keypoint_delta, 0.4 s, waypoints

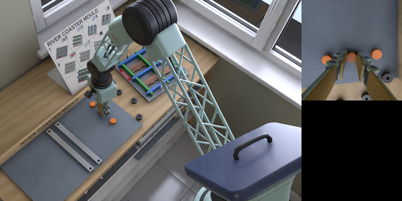R -98 1454 903, 0 100 0, -57 0 82, 27. Camera 2289, 8 83 56, 100 -9 0

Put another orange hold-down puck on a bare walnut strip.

R503485502485500522514500479
